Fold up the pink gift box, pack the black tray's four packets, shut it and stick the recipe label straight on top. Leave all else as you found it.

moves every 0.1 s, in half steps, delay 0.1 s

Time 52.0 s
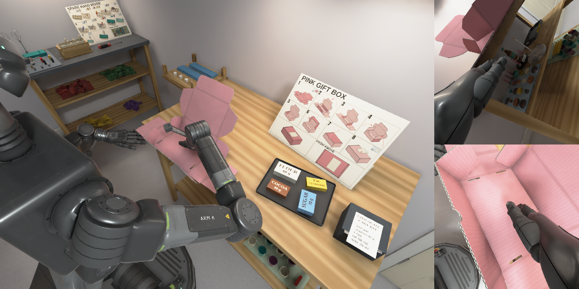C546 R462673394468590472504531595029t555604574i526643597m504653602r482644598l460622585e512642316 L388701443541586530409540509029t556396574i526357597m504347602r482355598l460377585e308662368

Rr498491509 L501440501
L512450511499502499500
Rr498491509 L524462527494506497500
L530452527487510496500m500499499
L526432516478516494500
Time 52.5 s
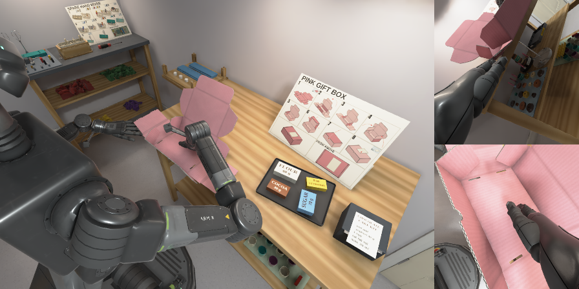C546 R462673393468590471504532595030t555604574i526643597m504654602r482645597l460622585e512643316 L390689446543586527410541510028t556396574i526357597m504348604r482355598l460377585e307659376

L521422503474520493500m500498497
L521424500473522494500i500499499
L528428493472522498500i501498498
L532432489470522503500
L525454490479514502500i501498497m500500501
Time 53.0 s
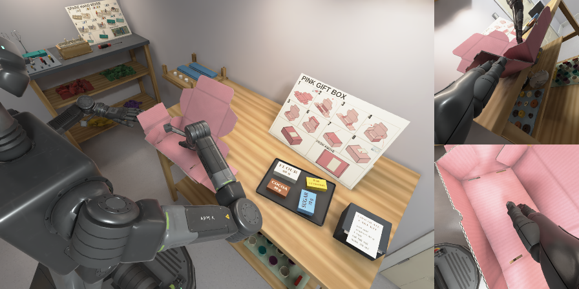C546 R462673393468590471504531595030t555604574i526643597m504654602r482645598l460622585e512643316 L396670445548588499413547515029t556396574i526357598m504346601r482355598l460377585e309652393

L513480495490506502500
Lm500501501
Rm493475520
Li501499499
Li501500500
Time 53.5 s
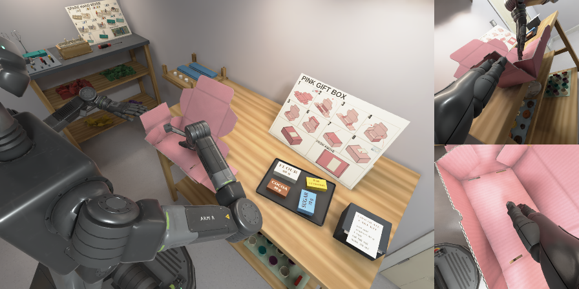C546 R462673393468590471504531595030t555604574i526643597m504654602r482645598l460622585e512643316 L398666443547588491413547516029t556396574i527357596m504347602r482355598l460377585e310651395

Rr498492509
L507500501
Rm494474521r498492508
Rr498493507
hold
Li500500501
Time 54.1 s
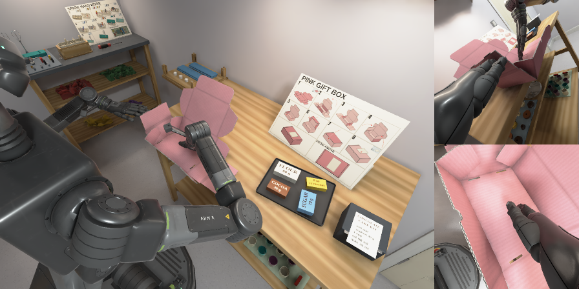C546 R462673393468590471504532595030t555604574i526643597m504654602r483645598l460622585e512643316 L398666443547588491414548516029t556396574i527357597m504347602r482355598l460377585e310651396

hold
Rr498493507 L514494505500506500500i500499500
L543482512500518500500i500499498
L569474517500530500500
Rr498492507 L572478507501536501500i500499499
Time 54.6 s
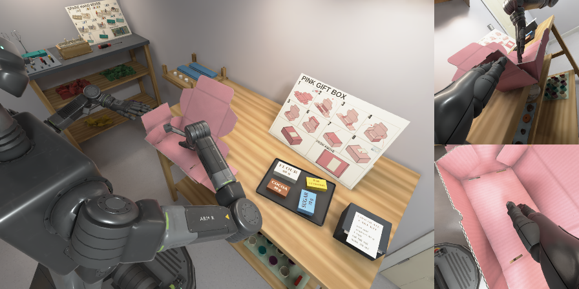C546 R462673393468590471504532595030t555604574i526643597m505654601r483645597l460622585e512643316 L405664445546588486416548526028t556396574i527358599m504347602r482355598l460377585e318651403

Rm493473521 L564490496500536503500i500497497
Rr498492507 L556500489502538504500i500498498
Rr498491508 L552510491506536508500i500498497
Rr497492508 L546522494511530515500
Rr497493507 L535528497515524522500i500500499
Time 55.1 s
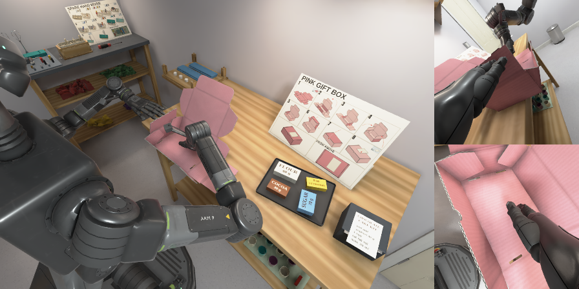C546 R462673393468590472504531595029t555604574i526643597m505653602r483644597l460622585e512643316 L418664443535591477425542552030t555396574i527355596m504346600r482355598l460377585e335649415

L517530505520518526500i500501501
Rr497493508 L499524513520510526500m501502503
L487518518515504522500m501503504
Rr497492508 L482512519512500516500m501506509
L489508512508500510500m501509511
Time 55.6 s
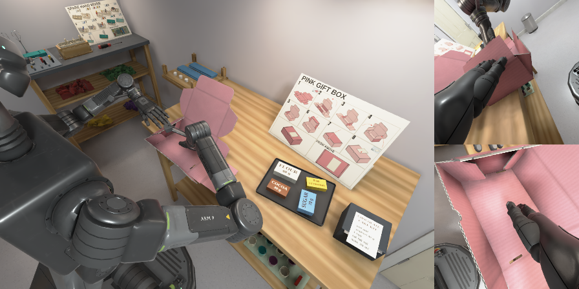C546 R462673393468590472504531595029t555604574i526643597m505653602r483644598l460622585e512643316 L417669446518597486425522562033t555396574i527356596m505340593r482355598l460377585e340645420

Lm500510513
hold
Lm500509512
Rr497493507 Lm500511513
Lm500513514
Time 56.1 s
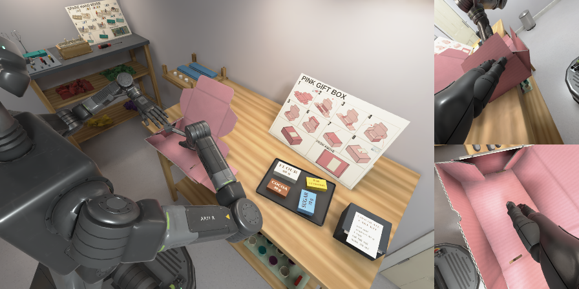C546 R462673393468590472504531595029t555604574i526643597m505653602r483644598l460622585e512643316 L417669446517598487425522563032t555396574i527356596m504342596r482355598l460377585e340645420

Lm500513514
Lm500512512
Lm500511512
L501508501
hold
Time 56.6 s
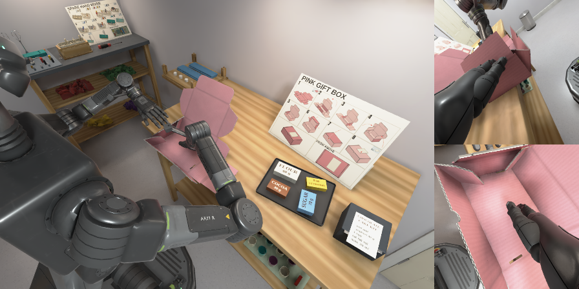C546 R462673393468590472504531595029t555604574i526643597m505653602r483644598l460622585e512643316 L417669446517598487425522563030t555396574i527356596m504346602r482355598l460377585e340645420

Rm492474520 Lm500510510
Rr496493507
hold
hold
Rr497494507 Lm500508507
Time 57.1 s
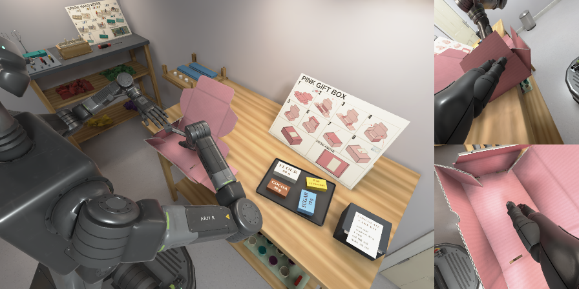C546 R462673393468590471504531595029t555604574i526643597m504653602r482644598l460622585e512643316 L417669446517598487425522563029t555396574i527356596m505348604r482355598l460377585e340645420

Lm500507507
Lm500506505
Rr497492508 Lm500505505
Rr497494506 Lm500504504
Rr497492508 Lm500504504
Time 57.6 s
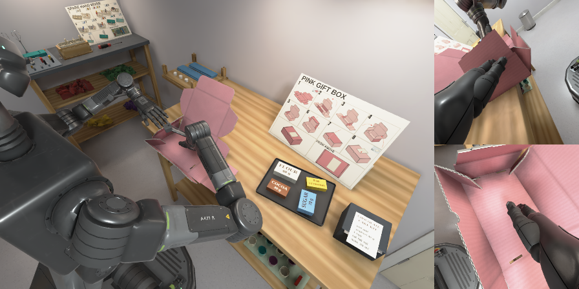C546 R462673393468590471504531595029t555604574i526643597m504653602r482645598l460622585e512643316 L417669447517598487425521563028t555396574i527356596m505350605r482355598l460377585e340645420

Rm493474520r497493507 Lm500503503
L500504500
L496506502m500502502
Rr497493506 L490506505m500501502
Lm500501501
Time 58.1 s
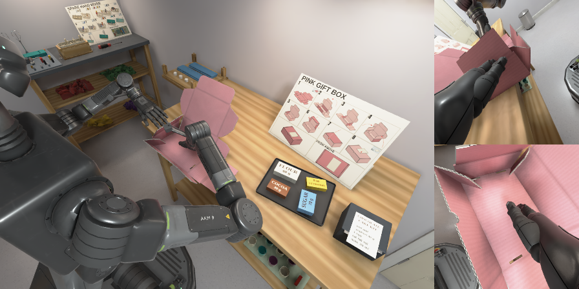C546 R462673393468590472504531595029t555604574i526643597m504653602r482645598l460622585e512643316 L415670447516598487425521563028t555396574i527356596m504349605r482355598l460377585e339645420

R499536480r497494505
R502514483 L501502499m501500499
R504486484r497494506 Lm501500500
R505452480r498493507
R504424471m495477516r500499501
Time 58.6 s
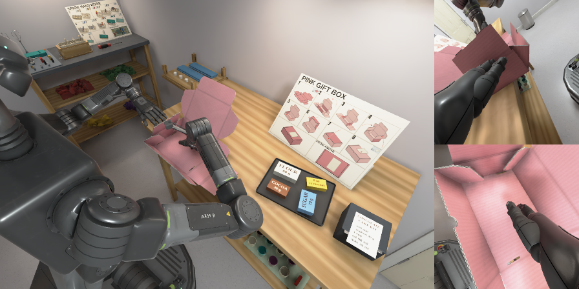C546 R462669392466587465503538592021t555604574i526643597m499637616r480639603l460622585e513640319 L415670447516598487425520563029t555396574i527356596m506347602r482355598l460377585e338645420

R506402467m500489507r502504496 Lm498502502
R507392463492502503500m505514491r502506495
R524404456502500507500m506520486r502504496 Lm498502502
R549420450512498514500m505518487r501502498
R575438447519498518500m502510491
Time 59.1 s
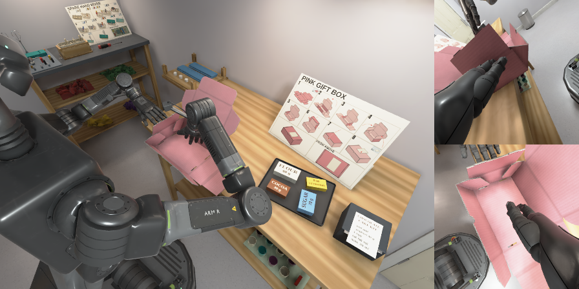C546 R467646383462585464501539592026t555604574i526643597m504646609r482644598l460622585e519632316 L415670447516598487425520563029t555396574i527356596m505346601r482355598l460377585e338645420

R590448446521498519500m501507493
R597454456516498518500 Lm499502503
R602456466512500516500
R604456473508500515500m500501499
R601458478506500514500 Lm499501502
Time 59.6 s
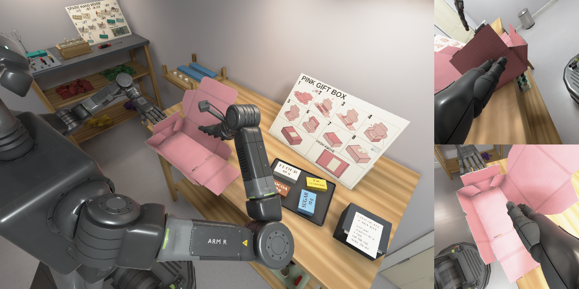C546 R491634373450583476496526596029t555604574i526643597m504653602r482645598l460622585e525627294 L415670447516598487425520563029t555396574i527356596m504346602r482355598l460377585e338645420

R591472504509500514500 Lm499501501
R578492539512500514500 Lm500502502
R567510569515500516500 Lm500502502
R559518587515502516500 Lm501501500
R555524594518502516500
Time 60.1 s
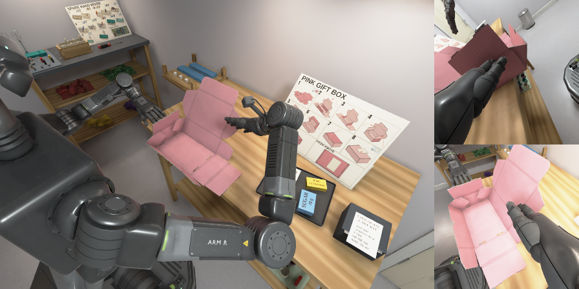C546 R510632384438577484493515599030t555604574i526643597m504654602r482645598l460622585e524627301 L415670447516598487425521563029t555396574i527356596m504348604r482355598l460377585e338645420

R554524595518502516500
R557524595518504516500 L499502499m500500499
R551522593516504515500 Lm500500499
R514516586513502509500 Lm500500498
R468506579509502505500 Lm500500498
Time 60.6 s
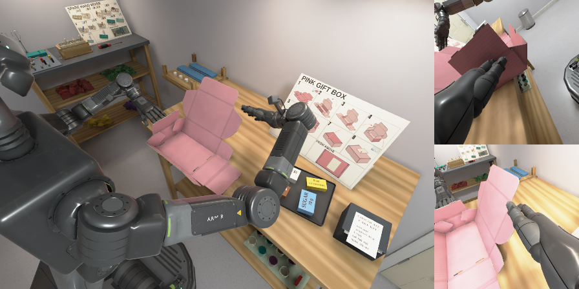C546 R522637407428569495494500600030t555604574i526643597m504654602r482645598l460622585e519625323 L415670447516598487425521563029t555396574i527356596m505347603r482355598l460377585e338645420

R430496571 Lm500499497
R417492565e477506534 Lm500498496
R438494541i501500501 Lm500497494
R473496518 Lm500497493
Ri501500500 Lm500496492
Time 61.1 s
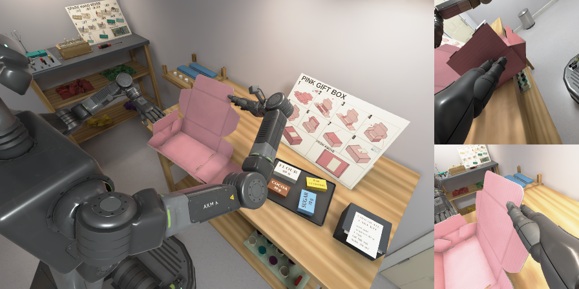C546 R507637421428569497495499600030t555604574i527644597m504654602r482645598l460622585e515626330 L415670448516598487425520563030t555396574i527356596m505345600r482355598l460377585e338644420

Lm500496492
R501496496i500500499 Lm500499496
Lm499500500
Lm499502503
R498498496 L497496497m499501503
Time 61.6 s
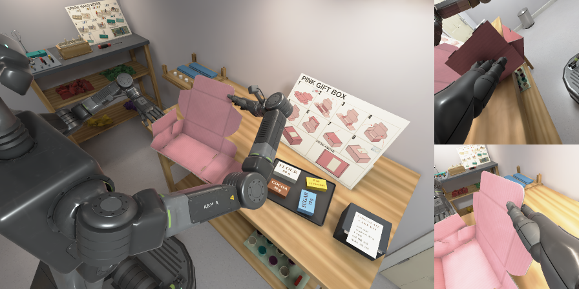C546 R507636421427569497495499600030t555604574i527643596m504654602r482645598l460622585e515626330 L415670447515598488425520563031t555396574i527356596m504343595r482355598l460377585e338644420

R498496493 L496496496m500502503
Lm500501503
L498498496
Lm500501502
Lm500500501
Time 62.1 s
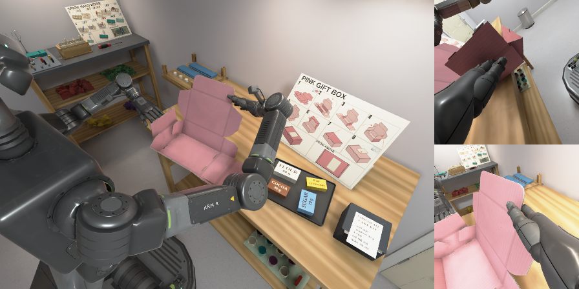C546 R507636420427569497495499600030t555604574i527643596m504654602r482645598l460622585e515627329 L414670447515598487425520563030t555396574i527356596m504345600r482355598l460377585e338644420

R503498497 L499496499500498500500m500501501
R527498479 L486474495500488500500m500501501
R560498455 L468446490500474500500m500501501
R586496438 L465422487503470503500
R590498434 L475410488503478506500
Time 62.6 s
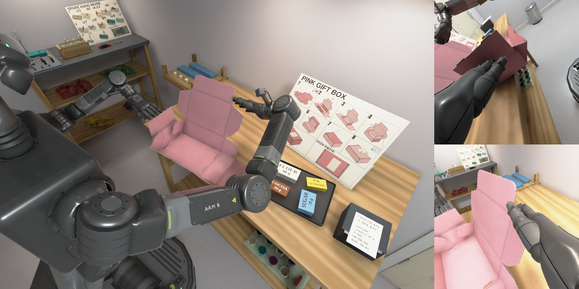C546 R517636413428569497495498600030t555604574i527643596m504654602r482645598l460622585e517625326 L410662446516598490417519552029t555396574i527356597m504347602r482355598l460377585e329642418

R579506429494498495500 L491400495505490507500
R563518422487498485500 L504394501506500511500
R547528416479498478500 L537424498501508514500
R537534412476498476500 L571462494496512516500
R522540414473498473500 L599498490491514519500
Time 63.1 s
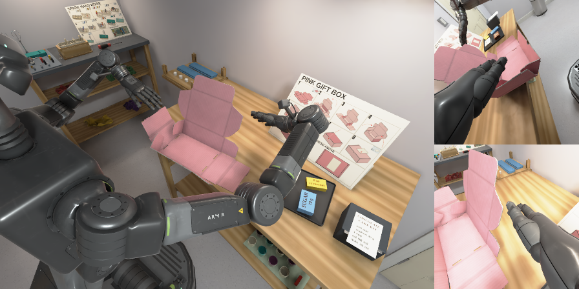C546 R533642393437576488494511599030t555604574i527643596m504654602r482645598l460622585e523623315 L415642445506599492415510552029t556396574i527356597m504347602r482355598l460377585e339634427

R504546425475498471500e515508433 L608508488491514519500
R475554442475498471500 L613514486489514517500e619468524
R451560458475498471500 L610514487491514516500e614458518
R435566468473500473500 L611514488491514516500e626456507
R435564470475500474500 L607514490491514516500
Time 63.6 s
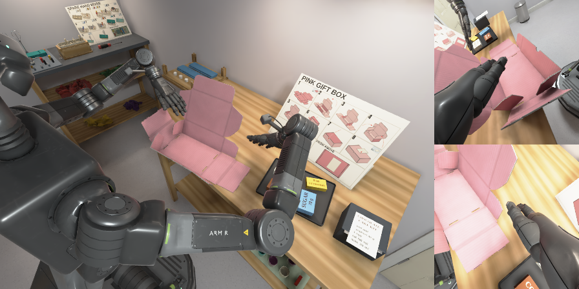C546 R527656379457585469499534594030t555604574i527643596m504654602r482645598l460622585e525627301 L442646442489598483422501562029t556396574i527356597m504347602r482355598l460377585e369626432

R454560477484500482500 L576510491493510510500
R475552486 L532502494
R490548491499500499500
R490544493 L494498500
R488530489
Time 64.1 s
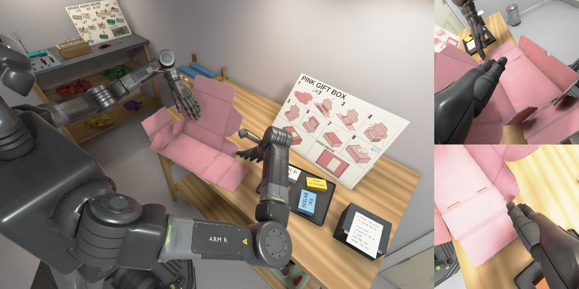C546 R521671375464585463502541591030t555604574i527643596m505654602r482645597l460622585e523632296 L452647441483597481424500565029t556396574i527356597m504347602r482355598l460377585e382622430

R486512482
R479506473
R473504467
R467502465m500497503
R467502465r500498503
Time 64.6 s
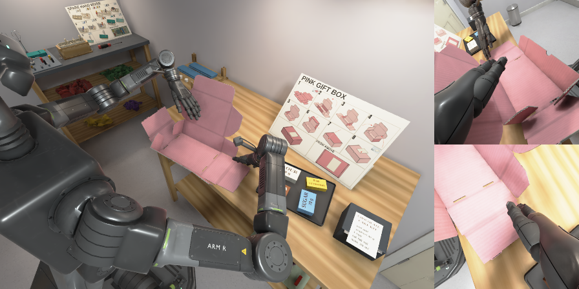C546 R517672369464586464503539592031t555604574i527643596m505656599r482646596l460622585e523632288 L452647441483597481424500565029t556396574i527356597m504347602r482355598l460377585e382622430

R469502466m499496504r500497503
R467502467
R466502469r500497504
R468500470m500497504
R479484481r500497504
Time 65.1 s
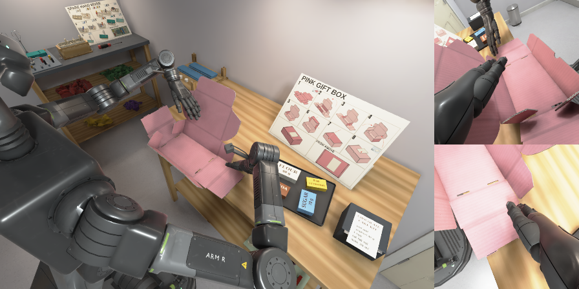C546 R510672362465586464503539592030t555604574i527643596m504655600r483646596l460622585e522631280 L452647441483597481424500565029t555396574i527356597m504347602r482355598l460377585e382622430

R493462496m500496505r500495505
R488438495496494502500r499498502
R474426481497488503500m500500499r500502498
R460420466497484503500m501502498r500503497
R457422461497484503500
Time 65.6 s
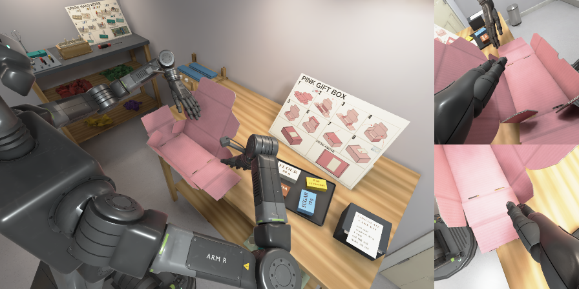C546 R505658358466585460496541591029t555604574i527643596m504652603r482645598l460622585e524627280 L452647441483597481424500565029t555396574i527356597m504347602r482355598l460377585e382622430

R469444472497490503500m500501499r500500499
R484472488499494501500r500500499
Rr500499500
Rr500499500
Rr500503495
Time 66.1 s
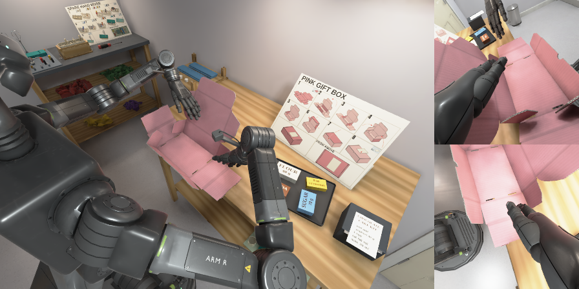C546 R501651355467584458491542590030t555604574i527643596m504653602r483640603l460622585e525625280 L452647441483597481424500565029t555396574i527356597m504347602r482355598l460377585e382622430

hold
hold
R496500502 L494498500
hold
hold
hold
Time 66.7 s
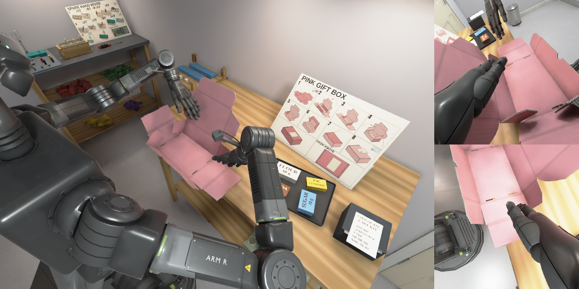C546 R501651355467584458491542590030t555604574i527643596m504653602r483642601l460622585e525625280 L452647441483597481424500565029t555396574i527356597m504347602r482355598l460377585e381622430

Lt501501500i500501501
Lt516514508i498508509m500504505r500501501
Lt523541526i497516516m500516514r502508508l501502503
Lt506570542i495530523m500530518r503520516l505507509
Lt466587542i496530519m500533516r504526518l509514514
Lt445575524m500525509r503521512l509515513
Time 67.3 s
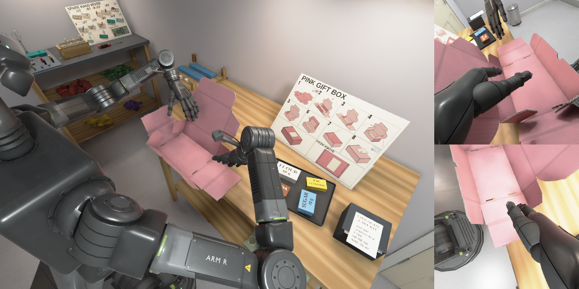C546 R501651355467584458491542590030t555604574i527643596m504653602r483642601l460622585e525625280 L452647441483597481424500565069t565465618i522386620m504376621r485375614l466385594e381622430

Lt456546506m500517504r502515507l506510508
Lt474522497r501511504l503505504
hold
R488496486503500500500 Lt493495500i500507501m500506500r500508501l501503502
R462494452506496500500 L496504499499502501500t497491501i500508501r500506500l501503502
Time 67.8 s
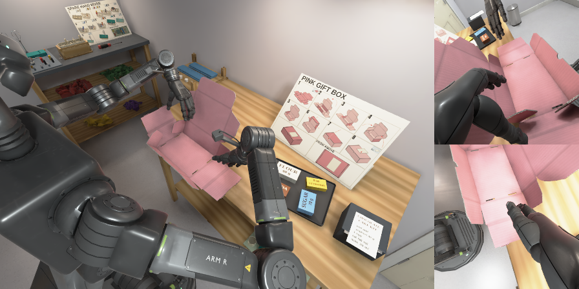C546 R500651354467585458491541591030t555604574i527643596m504653602r483642601l460622585e525625279 L452647441483597481424500565096t517510623i521397625m504395625r487394621l471396603e381622430

R438494419510490501500 L496508499t498491501i500507501m500505500r500506500
R426500403510486501500 L494508497t500494500i500505500m500505500r500506500l500503502
R428512404510484504500 L496508499t500495500i500505500m500506500r500506500l500504502
R429528411509482505500 L496510502499502501500t500495500i500504500m500505500r500506500
R432544427509480505500 L496512502t500494500i500505500m500505500r500506500
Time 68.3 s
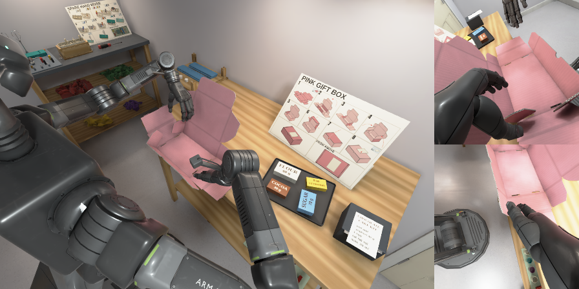C546 R485654333470587462480534592030t555604574i527643596m504653602r483642601l460622585e521608254 L451650441482596480425500566077t515498624i521407625m504404625r487404621l472402606e382623430

R437562462507480504500 L496510502t500494500i500505500m500505500r500506500l500502501
R449562491506484503500 L496510502499500501500t500495500i500505500m500505500r500506500
R469540504503492503500 L496510502499502501500t500496500i500505500m500505500r500506500l500502501
R489512503501498501500 L497510500499502501500t500496500i500505500m500505500r500506500l501503501
L496508499t500496500i500505500m500505500r500506500l501504502
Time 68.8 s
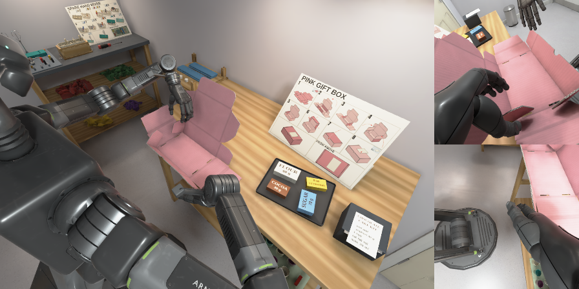C546 R475665328473588462469529590030t555604574i527643596m504653602r483642601l460622585e519608251 L451652442480596479426499567062t515490624i521415625m504412625r487414621l472405607e382623429

L496510499499500501500t500496500i500505500m500505500r500505500
L494512497t500497500i500505500m500505500r500505500l500504501
L494516497t500497500i500505500m500505500r500505500l500505501
L493516496t500497500i500505500m500505500r500505500l500504500
L493516496t500497500i500505500m500505500r500505500l499501499
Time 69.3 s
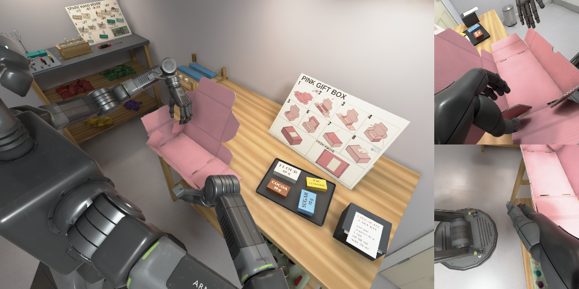C546 R475665328472588462469529590030t555604574i527643596m504653602r483642601l460622585e519608251 L450656441480596479426499567049t515485624i521423625m505420625r487422621l474416611e382625429

L494514495t500497500i500505500m499505500r500505500l499498499
L494516495t500496500i500505500m499505500r500505500l499497498
L494516495t500496500i500505500m500505500r500505500l499497498
Rr500499500 L494516497t500496500i500505500m500505500r500504500l499496498
Rr499503496 L494514497t500496500i500505500m500505500r500504500l499492498
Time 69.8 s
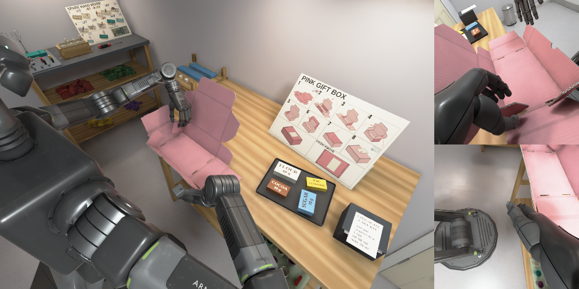C546 R475665328472588462469529590030t555604574i527643596m504653602r483641602l460622585e519608251 L449660440480596479426499567035t515480624i521431625m504428625r488430621l473418611e380628428

L493516496t500496500i500505500m500505500r500504500
L493516496t500496500i500505500m500505500r500504500
L494512497t500496500i500506500m500505500r500504500
Rr500503496 L496506499t500496500i500506500m500505500r500504500
Lt500496500i500506500m500505500r500504500
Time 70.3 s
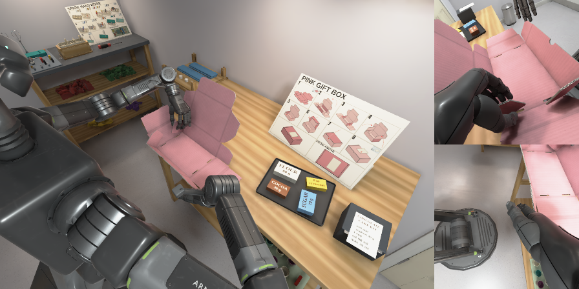C546 R475665328472588462469529590030t555604574i527643596m504653602r482642601l460622585e519608251 L448664439480596479426499567021t515474624i521440626m504436625r488436621l472410609e379630428

Lt500496500i500506500m500505500r500504500
Lt500496500i500506500m500505500r500504500
Lt500496500i500506500m500505500r500504500
Lt499496500m500505500r500504500
Lt499496500i500503499m500505500r500505500
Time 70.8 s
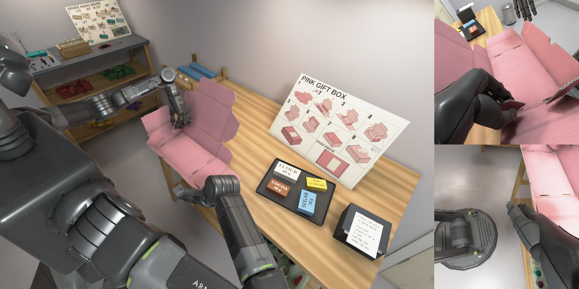C546 R475665328472588462469529590030t555604574i527643596m504653602r483642601l460622585e519608251 L448664439480596479426499567007t515468624i521448626m504444625r488442621l472410609e379630428

Lt500496500m500505500r500505500
Lt500495500m500504500r500505500
Lt500497499i500502500m500501500r500506500
Lt502484494i499510496m500503498r500506500
Lt503473487i498517492m501507495r500504498l501501500
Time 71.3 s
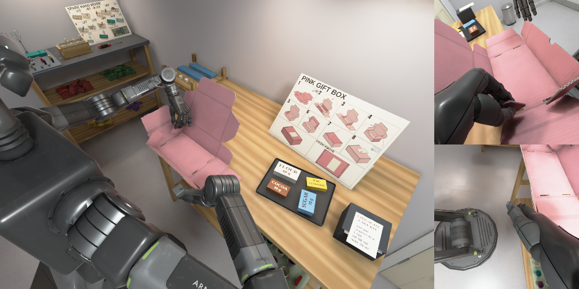C546 R475665328472588462469529590030t555604574i527643596m504653602r483642601l460622585e519608251 L448664439480596479426499567000t515464624i521450625m504448625r487449622l472410609e379630428

Lt504468483i498519490m501508495r501506497
Lt504469484m501506496l500501500
Li497520490m500507497r501505498l500502501
Lt503470485
Li498521490
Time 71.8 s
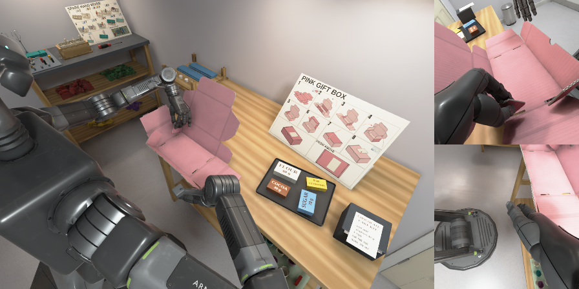C546 R475665328472588462469529590030t555604574i527643596m504653602r483642601l460622585e519608251 L448664439480596479426499567000t516462623i521450625m504450624r488451622l472412610e379630428

L500498500l500499500
hold
L499498501
hold
hold
L491502495508500491500
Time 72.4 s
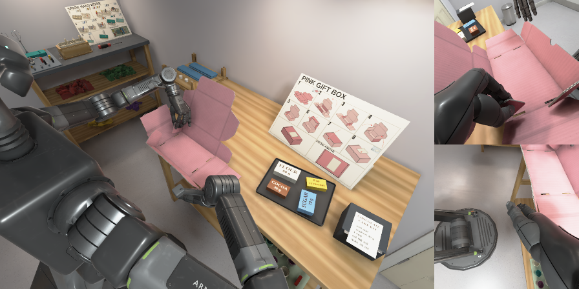C546 R475665328472588462469529590030t555604574i527643596m504653602r483642601l460622585e519608251 L448664439480596479426499567000t515462623i520450626m504450624r488451621l472412610e379630428

L487506488518500484500
L482510484523500478500
L484510485523500478500i498522489m501505497
L484512488522500479500
L485512487522500479500e439522493
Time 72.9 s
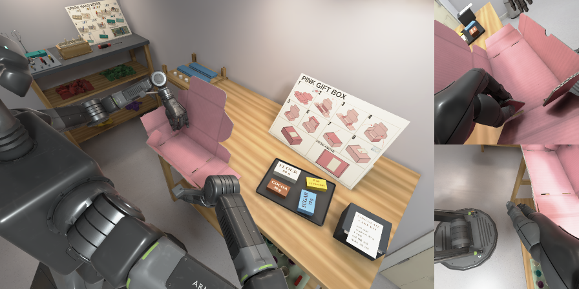C546 R475665328472588462469529590030t555604574i527643596m504653602r483642601l460622585e519608251 L446667437496600496426500567000t516462623i521450626m504450624r488452621l472412610e366638427

L485514487523500478500
L487514488522500479500
L488514489520500481500
L490514491516500482500
L491512495511500488500
